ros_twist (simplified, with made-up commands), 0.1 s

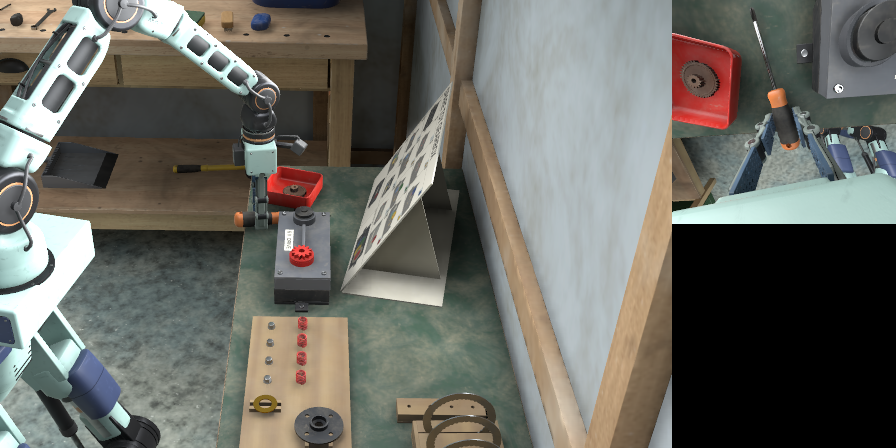R 335 434 26, -1 0 -100, 41 -91 0, 32. Base. Camera 799 -1054 1051, -16 81 -56, 98 22 3

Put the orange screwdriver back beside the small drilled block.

twist: {linear: {x: 0.001, y: 0.000, z: 0.091}, angular: {x: 0.00, y: 0.00, z: 0.00}}
gripper: {position: 0.023}
cmd_vel: {linear: {x: 0.000, y: 0.000}, angular: {z: 0.00}}
